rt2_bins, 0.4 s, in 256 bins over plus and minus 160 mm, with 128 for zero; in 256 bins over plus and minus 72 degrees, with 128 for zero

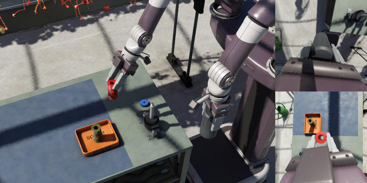R 604 -112 211, 57 8 -82, 15 -99 1, 36. L 384 230 265, -1 0 -100, -11 -99 0, 59. Base. Camera 935 814 1278, -28 -60 -75, -91 42 0

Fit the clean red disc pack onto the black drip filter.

0 78 177 155 128 128 142 254 128 128 128 128 128 128 133 128 128 128
